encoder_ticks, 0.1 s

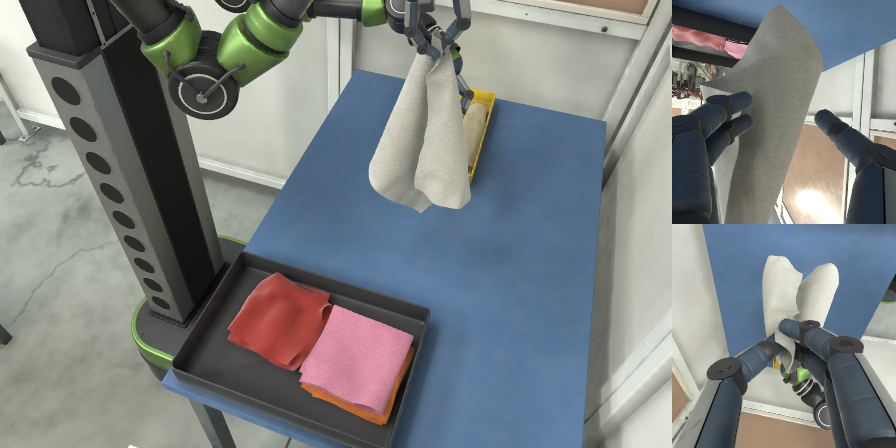R joints -24 22 123 -4 -94 -170, 552 -13 476, 14 13 -98, -96 -21 -17, 0, tips 0 -3 146, 12 4 146, -12 5 148. L joints 9 -6 99 52 -43 -169, 548 117 251, 28 -81 -51, 94 33 0, 56, tips 0 37 145, 12 -36 147, -12 -36 147. Torso joints 822. Base. Camera 689 -718 892, -25 60 -75, 92 39 0
1777,2293,3442,1997,975,119,0,0,-3,146,12,4,146,-12,5,148,2152,1977,3175,2635,1556,124,56,0,37,145,12,-36,147,-12,-36,147,822,0,0,2048

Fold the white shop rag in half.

1777,2293,3442,1998,975,119,0,0,21,131,12,-13,138,-12,-16,137,2144,1970,3178,2633,1563,121,57,0,38,145,12,-36,147,-12,-36,147,822,0,0,2048
